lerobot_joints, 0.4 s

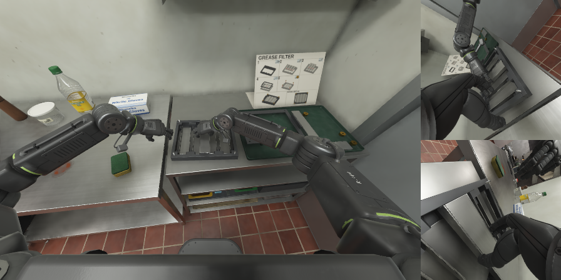R joints 64 21 -79 77 75 -43 -49, 593 30 48, 42 2 -91, -3 100 1, 44, tips 12 10 104, 20 67 105, 5 68 105, -8 36 47, -18 35 42. L joints 51 63 -54 117 78 -56 -36, 497 201 137, 33 9 -94, -25 97 0, 54, tips 12 -6 105, 20 -72 105, 5 -72 105, -9 -34 56, -18 -33 50. Torso joints 787. Base. Head 0 50. Camera 131 1 572, 63 0 -77, 0 -100 0
{"right_j1.pos": 64.4, "right_j2.pos": 20.8, "right_j3.pos": -78.6, "right_j4.pos": 77.1, "right_j5.pos": 74.6, "right_j6.pos": -42.7, "right_j7.pos": -49.1, "right_grip.pos": 55, "right_thumb_x.pos": 11.9, "right_thumb_y.pos": 10.4, "right_thumb_z.pos": 104.4, "right_index_x.pos": 19.8, "right_index_y.pos": 67.5, "right_index_z.pos": 105.3, "right_middle_x.pos": 5.3, "right_middle_y.pos": 67.5, "right_middle_z.pos": 105.1, "right_ring_x.pos": -8.2, "right_ring_y.pos": 36.2, "right_ring_z.pos": 46.7, "right_little_x.pos": -18.5, "right_little_y.pos": 35.5, "right_little_z.pos": 42.5, "left_j1.pos": 50.7, "left_j2.pos": 63.3, "left_j3.pos": -53.9, "left_j4.pos": 116.6, "left_j5.pos": 78.2, "left_j6.pos": -56.0, "left_j7.pos": -36.0, "left_grip.pos": 66, "left_thumb_x.pos": 12.3, "left_thumb_y.pos": -5.9, "left_thumb_z.pos": 104.8, "left_index_x.pos": 19.7, "left_index_y.pos": -72.1, "left_index_z.pos": 105.4, "left_middle_x.pos": 4.9, "left_middle_y.pos": -72.0, "left_middle_z.pos": 105.1, "left_ring_x.pos": -8.6, "left_ring_y.pos": -34.1, "left_ring_z.pos": 55.6, "left_little_x.pos": -18.1, "left_little_y.pos": -32.6, "left_little_z.pos": 49.9, "t1.pos": 786.9, "forward.pos": 0.0, "left.pos": 0.0, "turn_left.pos": 0.0, "pan.pos": 0.0, "tilt.pos": 50.4}

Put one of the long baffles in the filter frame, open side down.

{"right_j1.pos": 63.9, "right_j2.pos": 18.9, "right_j3.pos": -77.9, "right_j4.pos": 72.4, "right_j5.pos": 79.1, "right_j6.pos": -44.3, "right_j7.pos": -53.0, "right_grip.pos": 37, "right_thumb_x.pos": 13.7, "right_thumb_y.pos": 31.4, "right_thumb_z.pos": 100.5, "right_index_x.pos": 19.2, "right_index_y.pos": 56.8, "right_index_z.pos": 103.9, "right_middle_x.pos": 4.7, "right_middle_y.pos": 57.0, "right_middle_z.pos": 102.6, "right_ring_x.pos": -8.2, "right_ring_y.pos": 36.3, "right_ring_z.pos": 46.5, "right_little_x.pos": -18.2, "right_little_y.pos": 35.5, "right_little_z.pos": 42.5, "left_j1.pos": 50.7, "left_j2.pos": 63.3, "left_j3.pos": -53.9, "left_j4.pos": 116.6, "left_j5.pos": 78.2, "left_j6.pos": -56.0, "left_j7.pos": -36.0, "left_grip.pos": 66, "left_thumb_x.pos": 12.3, "left_thumb_y.pos": -6.1, "left_thumb_z.pos": 104.8, "left_index_x.pos": 19.7, "left_index_y.pos": -72.5, "left_index_z.pos": 105.4, "left_middle_x.pos": 5.0, "left_middle_y.pos": -72.6, "left_middle_z.pos": 105.1, "left_ring_x.pos": -8.7, "left_ring_y.pos": -33.8, "left_ring_z.pos": 54.9, "left_little_x.pos": -17.9, "left_little_y.pos": -32.6, "left_little_z.pos": 49.9, "t1.pos": 786.9, "forward.pos": 0.1, "left.pos": -0.2, "turn_left.pos": 0.0, "pan.pos": 0.1, "tilt.pos": 50.4}
